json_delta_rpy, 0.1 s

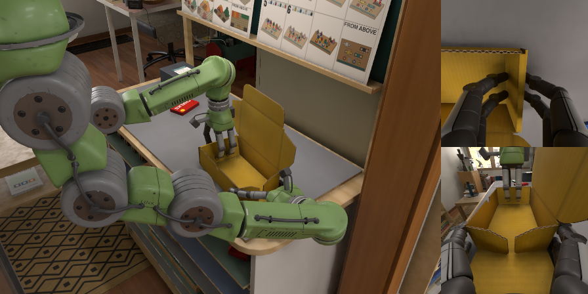R 535 -137 42, 8 96 -28, 100 -9 0, 126, tips 19 -79 143, 18 73 147, -18 73 147, -18 -86 139. L 549 58 44, 0 0 -100, 11 99 0, 21, tips 18 19 147, 18 -18 147, -18 -18 147, -18 20 146. Base. Camera -8 -737 718, 48 68 -56, 81 -59 -2

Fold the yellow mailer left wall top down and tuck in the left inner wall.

{"right": {"thumb": {"thumb_x": 0.0, "thumb_y": 2.0, "thumb_z": 1.6}, "index": {"index_x": 0.0, "index_y": -1.9, "index_z": 1.0}, "middle": {"middle_x": 0.0, "middle_y": -2.2, "middle_z": 1.1}, "ring": {"ring_x": 0.0, "ring_y": 2.4, "ring_z": 1.5}}, "left": {"grip": 0.16, "index": {"index_x": 0.0, "index_y": -1.3, "index_z": -0.9}}}
